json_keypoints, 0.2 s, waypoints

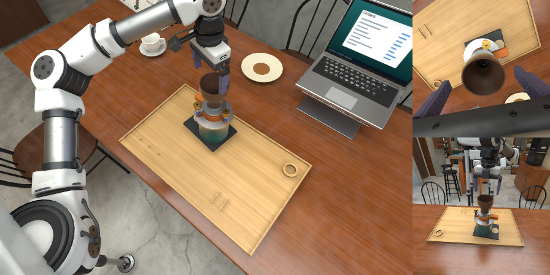R 755 56 1053, 0 0 -100, 27 96 0, 110. Base. Camera 385 -250 1537, 38 34 -86, 64 -77 -2
{"arm": {"points": [755.1, 56.6, 1173.4, 737.7, -6.1, 1053.4, 772.9, 119.0, 1053.3]}, "base": [0.0, 0.0, 0.000]}

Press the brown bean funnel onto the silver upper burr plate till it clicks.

{"arm": {"points": [715.2, 68.5, 1191.4, 697.7, 5.8, 1071.4, 732.9, 130.9, 1071.3]}}
